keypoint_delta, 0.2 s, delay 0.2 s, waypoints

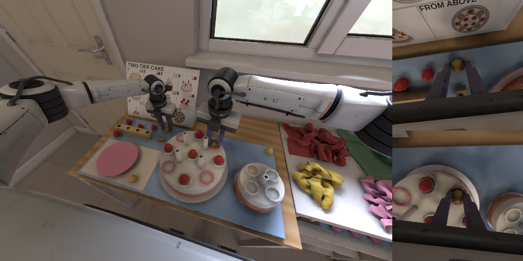R 74 421 311, 3 100 6, 90 0 -43, 29. L -155 514 473, 1 100 6, 96 0 -27, 36. Base. Camera 551, 0 75 66, 100 0 0

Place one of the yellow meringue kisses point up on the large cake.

R500501500494500503506500497 L501499500489500503508500497 B500500500
